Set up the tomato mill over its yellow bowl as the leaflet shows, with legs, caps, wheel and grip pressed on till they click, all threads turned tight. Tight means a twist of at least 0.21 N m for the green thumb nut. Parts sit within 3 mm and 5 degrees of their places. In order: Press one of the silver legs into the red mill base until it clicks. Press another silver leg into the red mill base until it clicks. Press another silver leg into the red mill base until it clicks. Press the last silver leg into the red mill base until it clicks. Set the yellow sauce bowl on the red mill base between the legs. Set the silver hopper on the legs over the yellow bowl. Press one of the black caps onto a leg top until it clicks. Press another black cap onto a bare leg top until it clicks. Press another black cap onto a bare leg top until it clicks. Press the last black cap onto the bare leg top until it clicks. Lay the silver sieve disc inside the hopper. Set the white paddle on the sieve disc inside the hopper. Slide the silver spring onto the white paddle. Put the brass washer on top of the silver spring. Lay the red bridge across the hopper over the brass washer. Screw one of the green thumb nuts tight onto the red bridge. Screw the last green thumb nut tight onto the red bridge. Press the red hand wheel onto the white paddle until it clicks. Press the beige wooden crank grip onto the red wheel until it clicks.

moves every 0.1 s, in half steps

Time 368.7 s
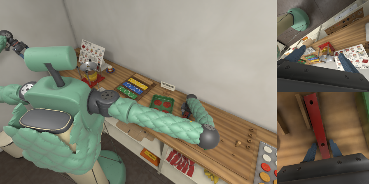C544 R601771448500600500419500559044e577662336 L255671536542591505488500599110e198665420

Re501504504
R498498498500500500460
R500498498500500500460
R500498498500500500460
R500498498500500500469
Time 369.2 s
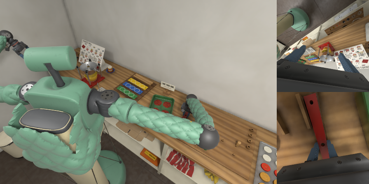C544 R601771448500600500419500559028e577663336 L255671536542591505488500599110e198665420

hold
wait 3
R498482498
R498464500
R496440501
R489424504500502500500e492502482
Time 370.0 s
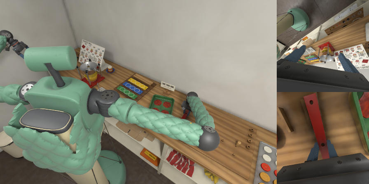C544 R600763448500600500419500559028e576662334 L255671536542591505488500599110e198665420

R464420517500506500500e496506491
R436428531500510500500
R417446543500516500500
R409462550500520500500
R403468553500522500500e517506543
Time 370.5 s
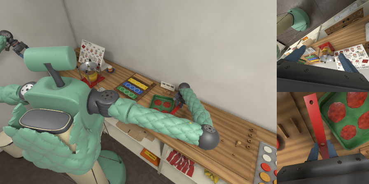C544 R582748459500600500428500569028e577662335 L255671536542591505488500599110e198665420

R404470549500520500500e519508547
R404472549500518502500e521504554
R404472549500516502500e523500564
R401472550502518500500e522504570
R403472551502518500500
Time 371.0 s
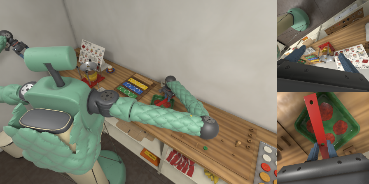C544 R559742470500600500439500579028e582663349 L255671536542591505488500599110e198665420

R403472551500518500500
R405474549500518502500
R401476550500518502500
R403474551502518500500
R406476547500516500500
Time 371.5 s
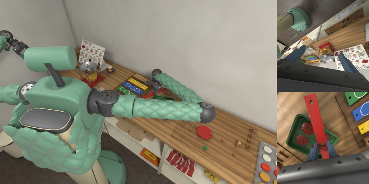C544 R530735486500600500455500589028e587663372 L255671536542591505488500599110e198665420

R406476547500516500500
R405478549500518502500e503492617 Le499498506
R403476551502518502500e498488622
R403474551502518500500e491488625
R406478547500518500500e485492626
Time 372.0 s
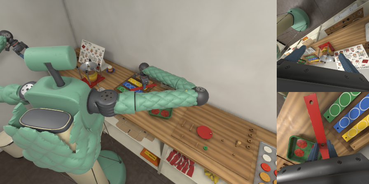C544 R504730500500600500470500595028e587661402 L254671536542590505488500599110e198666420

R405476549500518500500e478490630
R405476549502518500500
R404476549502516500500
R404476549500516502500
R405476549500518502500e450488626
